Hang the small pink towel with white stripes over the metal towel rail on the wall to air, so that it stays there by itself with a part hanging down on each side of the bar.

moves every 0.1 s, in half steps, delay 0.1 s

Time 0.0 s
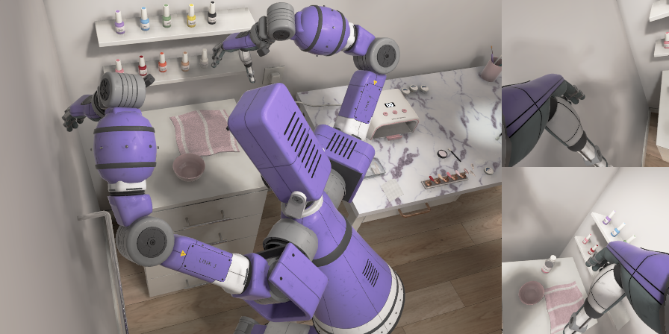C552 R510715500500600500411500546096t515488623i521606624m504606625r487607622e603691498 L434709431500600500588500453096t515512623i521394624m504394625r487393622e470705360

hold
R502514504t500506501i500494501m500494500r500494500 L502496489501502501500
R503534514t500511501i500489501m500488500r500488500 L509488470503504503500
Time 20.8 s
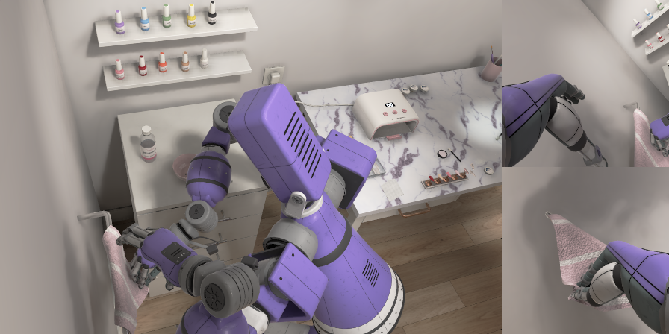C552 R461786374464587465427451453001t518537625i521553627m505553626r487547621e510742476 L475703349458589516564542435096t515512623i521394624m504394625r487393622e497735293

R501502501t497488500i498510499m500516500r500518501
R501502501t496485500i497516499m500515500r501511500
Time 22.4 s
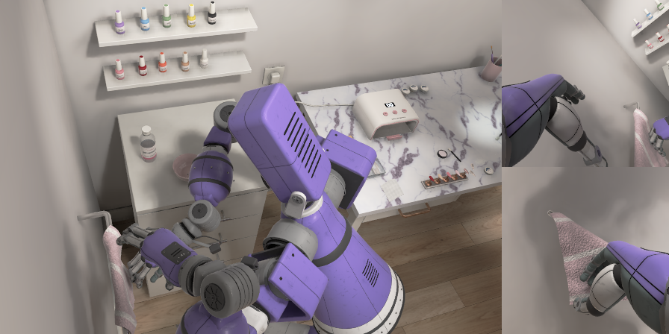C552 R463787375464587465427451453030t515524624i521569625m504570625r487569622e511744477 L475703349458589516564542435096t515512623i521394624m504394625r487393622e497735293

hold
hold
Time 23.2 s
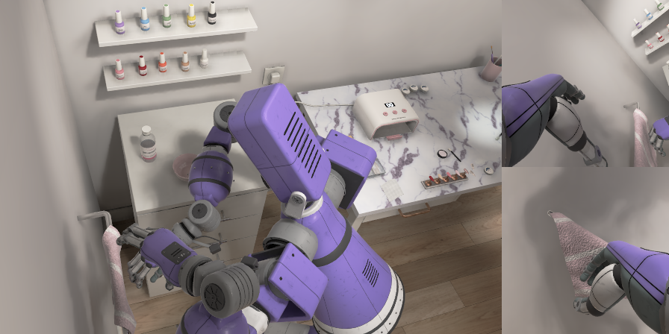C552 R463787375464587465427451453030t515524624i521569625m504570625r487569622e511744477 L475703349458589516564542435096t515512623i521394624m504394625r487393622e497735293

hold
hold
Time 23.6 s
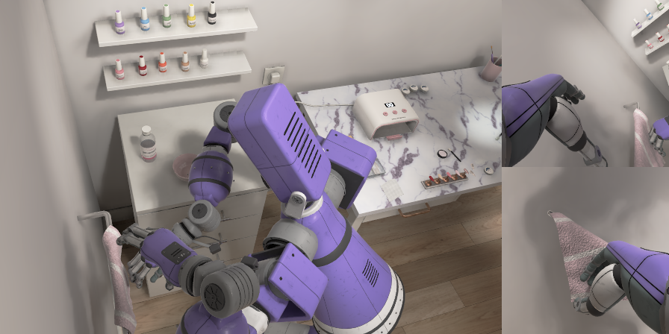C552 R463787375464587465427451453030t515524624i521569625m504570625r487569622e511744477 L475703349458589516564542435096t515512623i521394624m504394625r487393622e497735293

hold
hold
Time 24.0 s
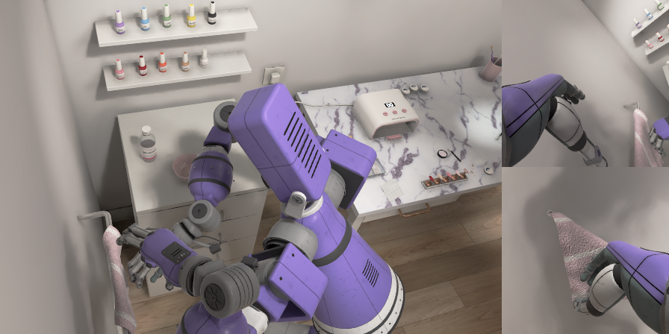C552 R463787375464587465427451453030t515524624i521569625m504570625r487569622e511744477 L475703349458589516564542435096t515512623i521394624m504394625r487393622e497735293

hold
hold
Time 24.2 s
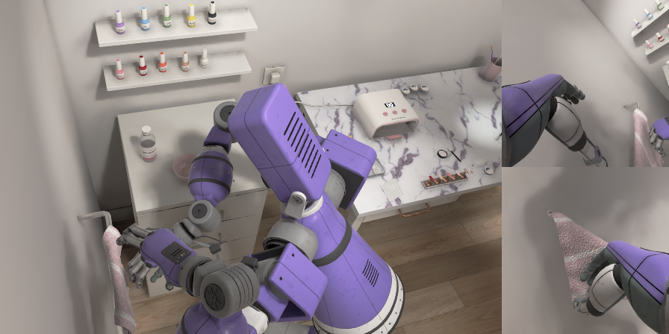C552 R463787375464587465427451453030t515524624i521569625m504570625r487569622e511744477 L475703349458589516564542435096t515512623i521394624m504394625r487393622e497735293

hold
R517496511
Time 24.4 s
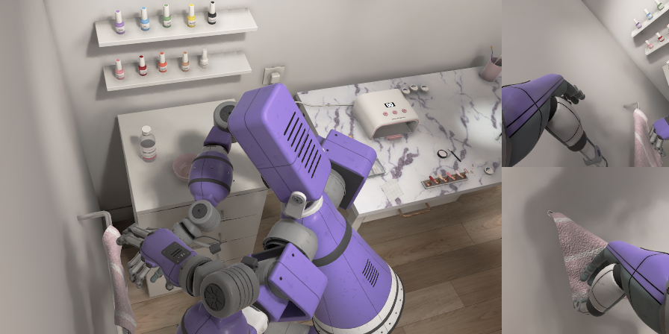C552 R463787375464587465427451453030t515524624i521569625m504570625r487569622e511744477 L475703349458589516564542435096t515512623i521394624m504394625r487393622e497735293

R536490526e517518532
R545478551e533518564
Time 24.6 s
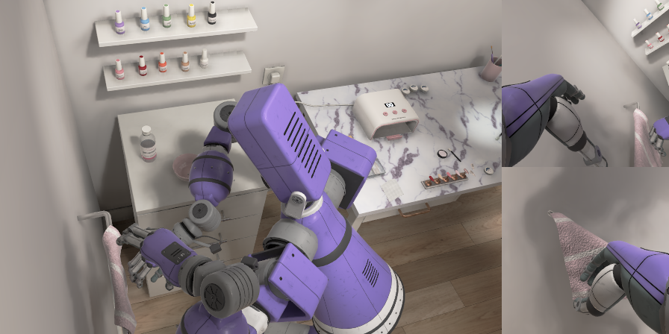C552 R464787376465587465427451453030t515524624i521569625m504570625r487569622e511744478 L475703349458589516564542435096t515512623i521394624m504394625r487393622e497735293

R543468574e546494576
R535460585e556466580
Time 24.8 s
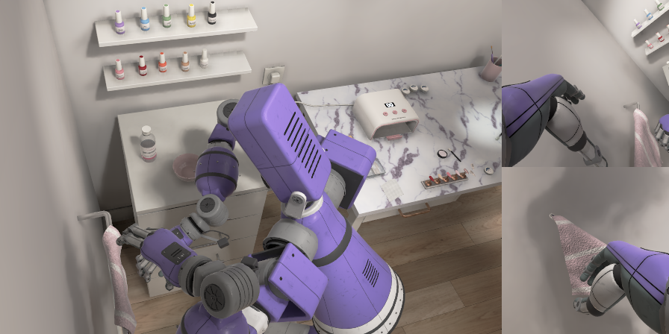C552 R469784381464587465427451453030t515524624i521569625m504570625r487569622e514746484 L475703349458589516564542435096t515512623i521394624m504394625r487393622e498735293

R527454591e568452583
R520454590e575450578
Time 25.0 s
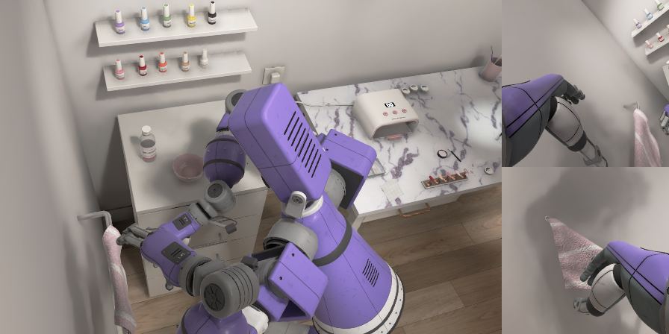C552 R473780390464586465427451453030t515524624i521569625m504570625r487569622e520743493 L475703349458589516564542435096t515512623i521394624m504394625r487393622e498735293

R517454590e581446571
R512460575e574454553
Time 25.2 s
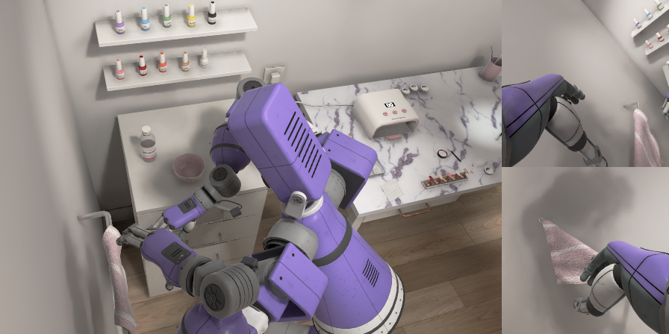C552 R475776399464586465427451453030t515524624i521569625m504570625r487569622e528738501 L475703349458589516564542435096t515512623i521394624m504394625r487393622e498735293

R510470553e556466536
R505488527e529482516
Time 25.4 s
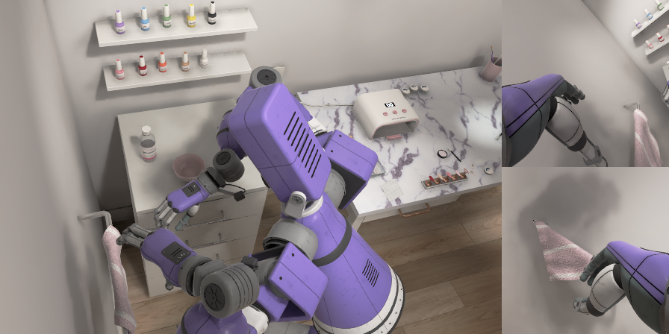C552 R477771407464586465427450453030t515524624i521569625m504570625r487569622e536733507 L475702349457589516564542435096t515512623i521394624m504394625r487393622e498735293

R500496508e510494507
Re500498500
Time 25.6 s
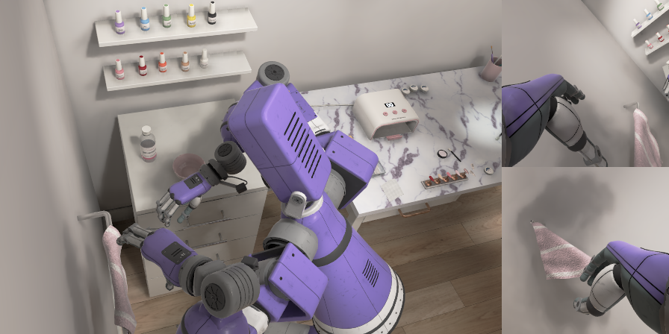C552 R477769411464586465427451453030t515524624i521569625m504570625r487569622e540731509 L475702349457589516564542435096t515512623i521394624m504394625r487393622e497735293

hold
hold
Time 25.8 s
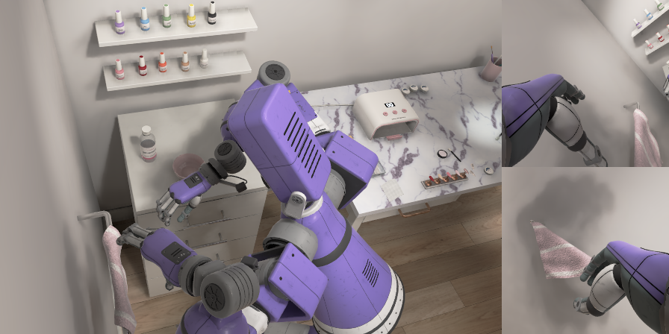C552 R477769411464587465427451453030t515524624i521569625m504570625r487569622e540731509 L475702349457589516564542435096t515512623i521394624m504394625r487393622e497735293

hold
R500500500
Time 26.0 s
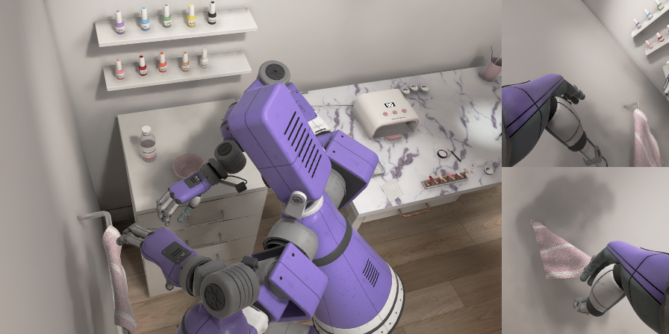C552 R477769411464587465427451453030t515524624i521569625m504570625r487569622e540731509 L475703349458589516564542435096t515512623i521394624m504394625r487393622e498735293

hold
hold
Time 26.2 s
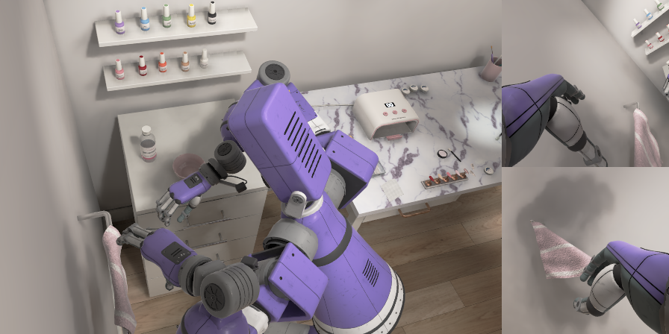C552 R477769411464587465427451453030t515524624i521569625m504570625r487569622e540731509 L475703349458589516564542435096t515512623i521394624m504394625r487393622e498735293

hold
hold
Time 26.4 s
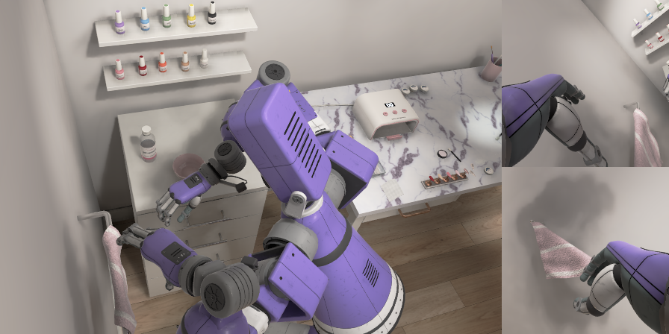C552 R477769411464587465427451453030t515524624i521569625m504570625r487569622e540731509 L475703349458589516564542435096t515512623i521394624m504394625r487393622e498735293

hold
hold
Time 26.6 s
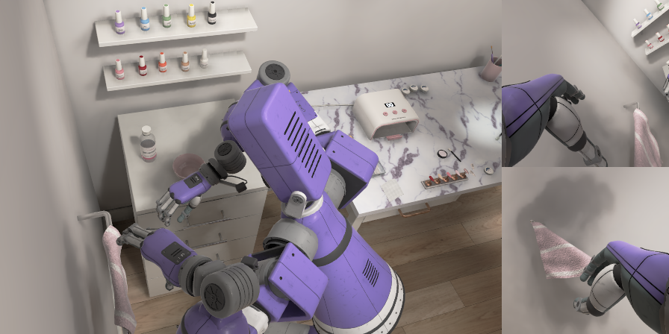C552 R477769411464587465427451453030t515524624i521569625m504570625r487569622e540731509 L475703349458589516564542435096t515512623i521394624m504394625r487393622e498735293

done
